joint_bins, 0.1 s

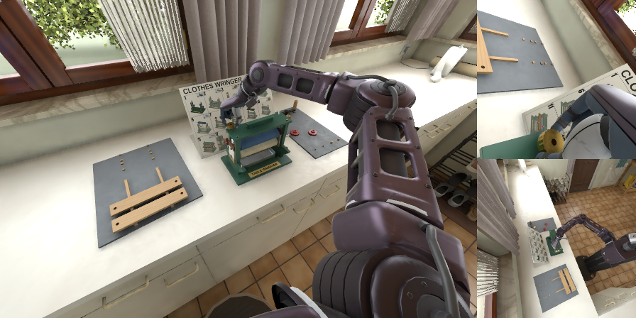R joints 106 56 -106 82 111 -53 -20, 575 -250 212, 0 0 -100, 76 65 0, 14, tips 13 21 105, 12 58 106, 5 37 62, -8 34 56, -18 33 50. Torso joints 771. Base. Head -28 46. Camera 122 -41 559, 61 -32 -72, -47 -88 0

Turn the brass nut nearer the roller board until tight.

129 130 126 132 124 132 137 0 128 133 126 129 123 126 128 128 127 128 128 126 128 128 127 128 128 128 128 128 128
